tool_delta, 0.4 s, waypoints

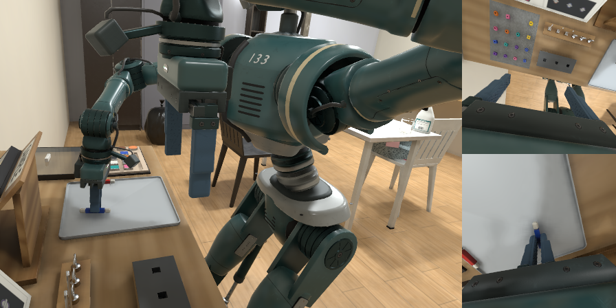R -294 424 710, -6 100 -2, 17 -1 -99, 9. L -41 146 355, 0 100 0, -37 0 93, 110. Base. Camera 455, 3 34 94, 100 -9 0

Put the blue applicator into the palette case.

R506470472499500478492 L500500500
